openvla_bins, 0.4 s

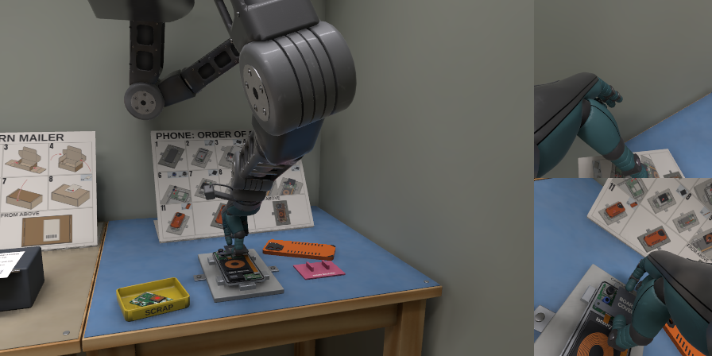R -74 159 910, -1 98 20, -29 -19 94, 25, tips 16 19 107, 17 74 108, 6 44 63, -10 42 56. L 99 -181 1091, -1 98 20, -95 5 -30, 96, tips 15 12 123, 21 -106 124, 4 -106 125, -13 -107 122. Base. Camera 368, 1 -98 -20

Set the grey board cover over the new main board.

128 129 128 128 128 128 26 128 128 128 128 128 128 128 128 128 128 128 128 128 128 128 128 128 128 255 128 128 128 128 128 128 128 128 128 128 128 128 128 128 128
